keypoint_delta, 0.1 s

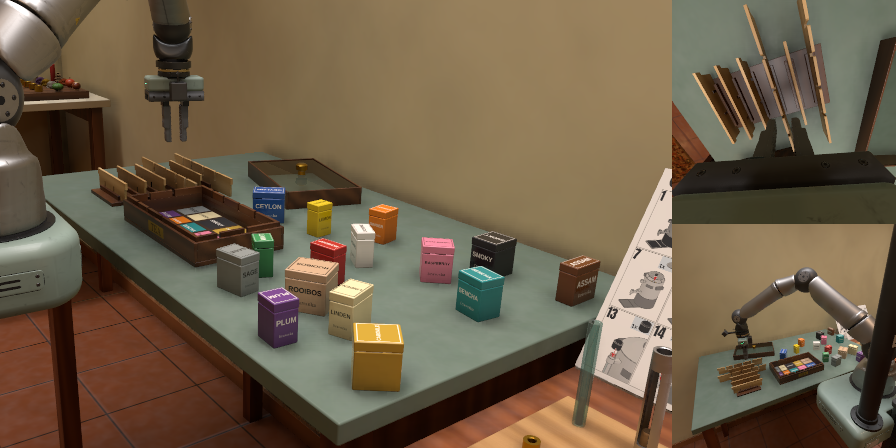R -320 286 1445, 0 100 -1, 91 0 43, 20. Base. Camera 411, 1 31 95, 100 -4 0

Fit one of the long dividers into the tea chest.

R479536516503500495495500508 B500500500
